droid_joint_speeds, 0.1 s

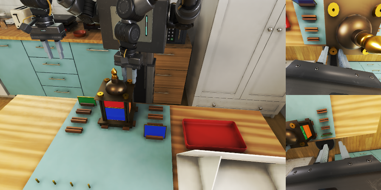R joints 136 32 -117 116 -73 35 161, 456 -237 307, 0 0 -100, 17 -99 0, 34. L joints 128 4 -119 121 -49 20 -162, 402 51 194, 0 0 -100, -13 -99 0, 32. Torso joints 780. Base. Camera 1005 224 610, -77 -14 -63, -19 98 1

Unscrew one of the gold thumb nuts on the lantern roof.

[0.00, 0.00, 0.00, 0.00, 0.00, 0.00, 0.00, 0.69, 0.01, 0.00, 0.00, 0.00, -0.01, 0.01, -0.03, 0.86, 0.000, 0.000, 0.000, 0.00]
